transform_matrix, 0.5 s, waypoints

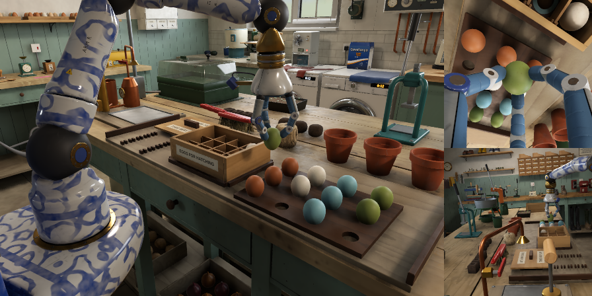R 385 -315 148, 3 -4 -100, 94 -33 4, 33, tips 0 -25 146, 20 11 146, -22 12 147. Base. Camera -300 -538 386, 83 43 -36, 46 -89 -2
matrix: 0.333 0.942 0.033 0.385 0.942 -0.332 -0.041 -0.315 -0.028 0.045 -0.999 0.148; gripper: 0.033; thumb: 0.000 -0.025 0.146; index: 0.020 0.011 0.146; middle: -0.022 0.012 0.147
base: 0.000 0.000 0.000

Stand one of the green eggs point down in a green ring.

matrix: 0.318 0.947 0.037 0.472 0.948 -0.317 -0.031 -0.198 -0.017 0.045 -0.999 0.128; gripper: 0.019; thumb: 0.000 -0.020 0.144; index: 0.013 0.008 0.144; middle: -0.014 0.007 0.144
